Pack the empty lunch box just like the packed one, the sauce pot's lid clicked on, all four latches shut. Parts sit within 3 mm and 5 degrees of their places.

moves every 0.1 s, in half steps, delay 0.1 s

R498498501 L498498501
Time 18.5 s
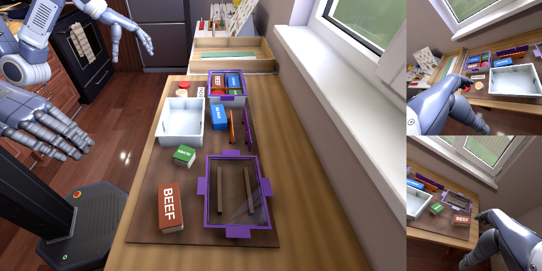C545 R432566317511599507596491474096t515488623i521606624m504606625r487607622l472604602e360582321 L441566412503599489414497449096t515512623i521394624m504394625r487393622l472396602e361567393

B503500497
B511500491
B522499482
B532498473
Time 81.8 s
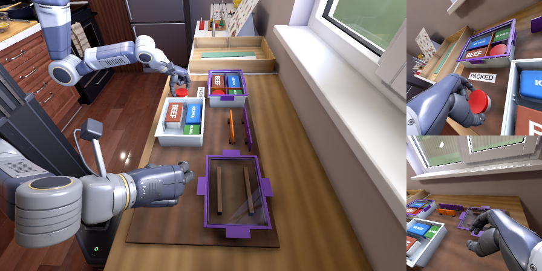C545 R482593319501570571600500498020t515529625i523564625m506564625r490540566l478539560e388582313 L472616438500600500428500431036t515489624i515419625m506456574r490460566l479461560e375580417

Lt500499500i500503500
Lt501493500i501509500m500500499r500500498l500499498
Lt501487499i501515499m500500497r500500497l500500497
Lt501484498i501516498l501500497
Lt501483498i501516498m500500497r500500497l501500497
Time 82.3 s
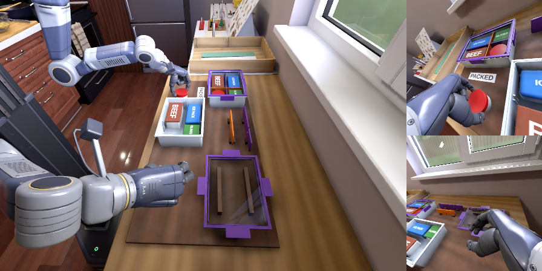C545 R482593319501570571600500498020t515529625i523564625m506564625r490540566l478539560e388582313 L472616438500600500428500431034t515487625i515421625m506456572r490460564l479461558e375580417

L498496501i501516498m500500497r500500497
L498486501t501484498m500500497l500500498
L498470501t501485498i502515498m500500497r500500497l500500498
L498448501t501487498i502513498m500500497l500500498
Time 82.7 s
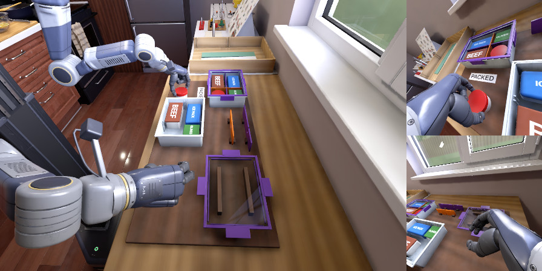C545 R482593319501570571600500498020t515529625i523564625m506564625r490540566l478539560e388582313 L472614438500600500428500431033t515487625i515421625m506456569r490460561l479461555e375580417

L499432496t500489499i501511499m500500497r500499497l500499498
L497430482t500490499i500510499m500500497l500499498
L497438465t500491499m500500497r500499498
L496464437t501491499i501509499m500499498l500499499
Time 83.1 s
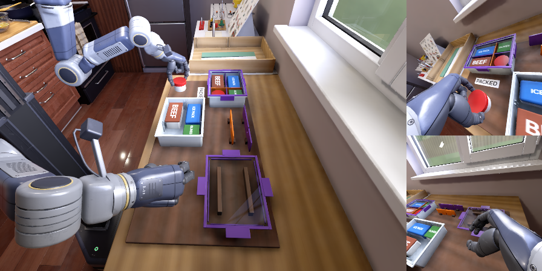C545 R482593319501570571600500498020t515529625i523564625m506564625r490540566l478539560e388582313 L472600435500600500428501431034t514487624i515421626m506456565r490459558l479460553e379581419

L495490413r499499499l500499499
L494500405m500499499
L494502403t501489499i501510499r499499499l500499499
L494502403t501488499i501511499r500499499
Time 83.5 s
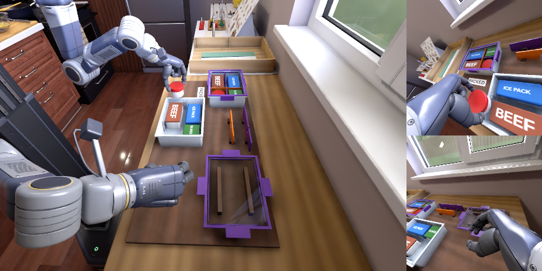C545 R482593319501570571600500498020t515529625i523564625m506564625r490540566l478539560e388582313 L471598416500600501428501431034t515488624i515421626m506455563r490459557l478459551e385582422

L496502405
L496502405r500499499
L494502405
L495500412e572492491
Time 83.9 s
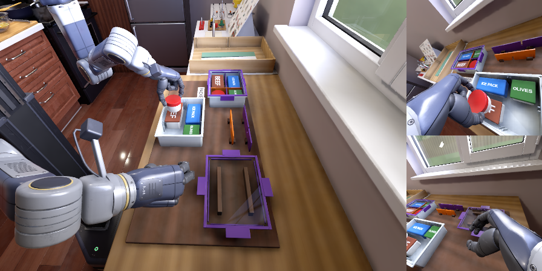C545 R482593319501570571600500498020t515529625i523564625m506564625r490540566l478539560e388582313 L470599392500600501428501431034t515487624i516421626m506455563r490457556l478458551e401582423

L494500421e568490486
L495500439e552492484
R498498501 L496500458
L498498479
